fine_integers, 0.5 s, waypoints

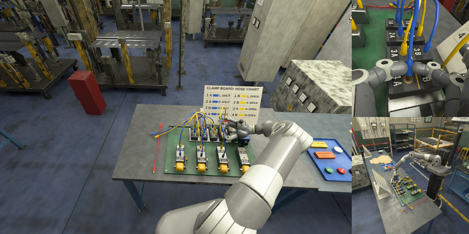R 608 -318 87, 46 79 -41, 88 -47 8, 5, tips 0 -17 157, 30 95 176, 0 12 160, -30 94 176. Base. Head -13 45. Camera 18 138 905, 69 -16 -71, -22 -97 0
60810,-31799,8718,-19307,-12279,-13182,488,0,-1667,15663,3034,9462,17606,0,1151,15987,-3034,9432,17633,0,0,0,-2253,7887

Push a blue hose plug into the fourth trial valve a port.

60244,-33225,8606,-19286,-12278,-13172,0,0,-400,14999,3034,9482,17591,0,-849,14787,-3034,9399,17647,-1,-2,2,-2253,7887
